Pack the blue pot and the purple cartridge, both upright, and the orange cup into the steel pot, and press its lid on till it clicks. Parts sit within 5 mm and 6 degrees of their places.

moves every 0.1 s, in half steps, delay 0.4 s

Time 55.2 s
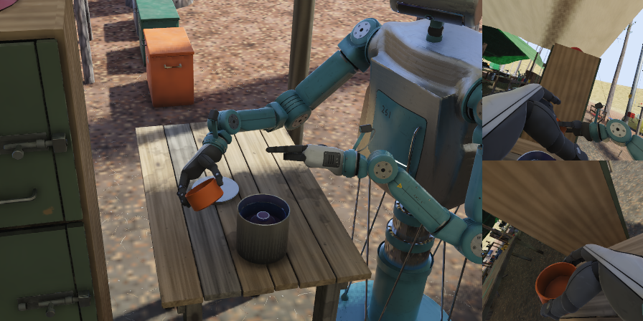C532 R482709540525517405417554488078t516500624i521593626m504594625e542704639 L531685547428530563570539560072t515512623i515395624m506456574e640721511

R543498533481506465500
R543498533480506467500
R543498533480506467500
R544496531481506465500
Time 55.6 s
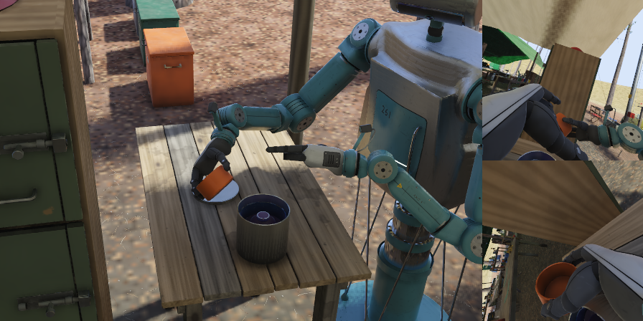C532 R488705545522497403432571482078t515500625i521593626m504594625e547710643 L531685547428530563570539560072t515512623i515395624m506456574e640721511

R544494531481504465500
R542492530481504465500
R539486528481506465500
R537480524483506467500
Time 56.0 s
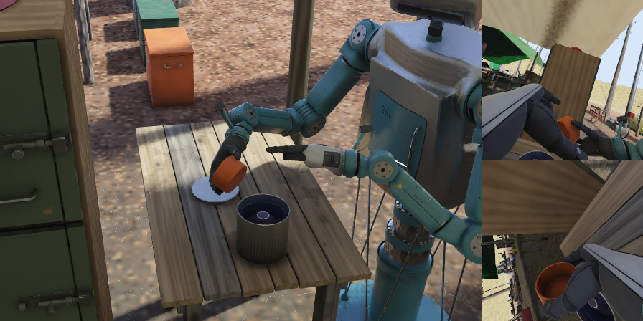C532 R498703553513476404453584473078t515500625i521593626m504594625e559718650 L531685547428530563570539560072t515512623i515395624m506456574e640721511

R535472524483506467500
R531468522482506468500
R525472517485504473500e528508509
R519480512489502481500e512502517
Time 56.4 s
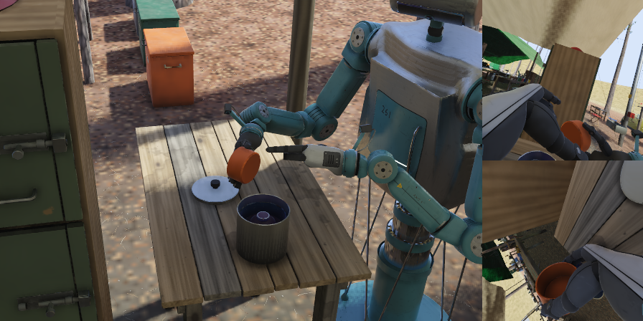C532 R505701559502463407471589464078t515500625i521593626m504594625e567722653 L531685547428530563570539560072t515512623i515395624m506456574e640721511

R510490507493502490500e502500517
Re501500508
Rt499512501
hold
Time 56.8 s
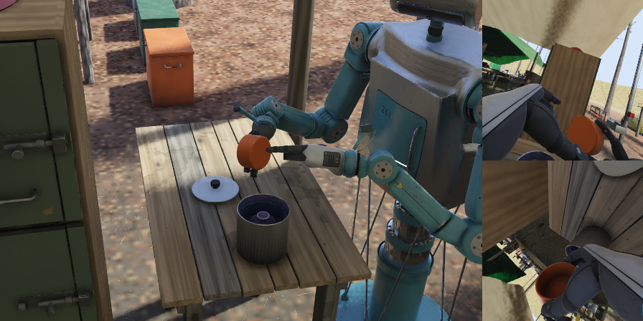C532 R511695563489453412490588454078t515500625i521593626m504594625e574724655 L531685547428529563570539560072t515512623i515395624m506456574e640721511

hold
hold
hold
hold
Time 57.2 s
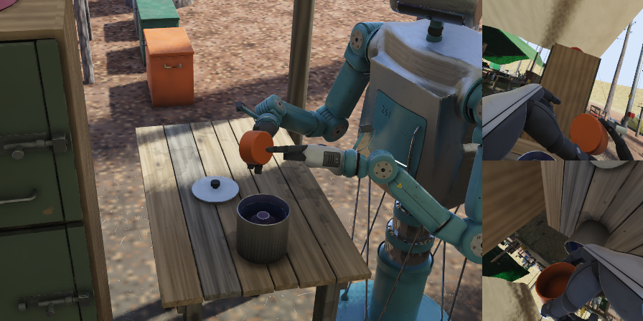C532 R513693564486451414493587452078t515500625i521593626m504594625e575724657 L531685547428529563570539560072t515512623i515395624m506456574e640721511

hold
hold
Rt502513501
hold
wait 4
